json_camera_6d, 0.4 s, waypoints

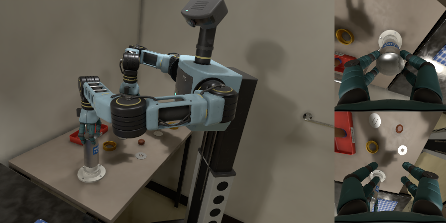R -177 -9 1006, -11 91 40, 98 17 -10, 51, tips 19 -33 131, 19 33 131, -19 33 131, -19 -33 131. L -307 106 877, -12 91 40, -1 40 -91, 38, tips 20 27 130, 19 -28 131, -19 -27 130, -19 27 131. Base. Camera 664, 12 -91 -40
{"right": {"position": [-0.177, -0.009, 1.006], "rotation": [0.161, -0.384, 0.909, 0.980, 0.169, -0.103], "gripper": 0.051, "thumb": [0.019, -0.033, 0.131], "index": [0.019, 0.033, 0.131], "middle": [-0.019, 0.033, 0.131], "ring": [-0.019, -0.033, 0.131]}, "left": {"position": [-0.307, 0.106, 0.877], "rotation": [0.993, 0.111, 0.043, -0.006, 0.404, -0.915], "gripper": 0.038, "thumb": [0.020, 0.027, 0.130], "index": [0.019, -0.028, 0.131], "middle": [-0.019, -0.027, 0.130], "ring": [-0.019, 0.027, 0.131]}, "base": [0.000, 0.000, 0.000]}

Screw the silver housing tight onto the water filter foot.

{"right": {"position": [-0.177, -0.009, 1.006], "rotation": [0.154, -0.386, 0.910, 0.981, 0.172, -0.092], "gripper": 0.051, "thumb": [0.019, -0.033, 0.131], "index": [0.019, 0.033, 0.131], "middle": [-0.019, 0.033, 0.131], "ring": [-0.019, -0.034, 0.131]}, "left": {"position": [-0.308, 0.122, 0.884], "rotation": [0.993, 0.114, 0.038, -0.012, 0.404, -0.915], "gripper": 0.024, "thumb": [0.018, -0.010, 0.113], "index": [0.024, 0.027, 0.090], "middle": [-0.015, 0.027, 0.087], "ring": [-0.015, -0.027, 0.087]}, "base": [0.000, 0.000, 0.001]}
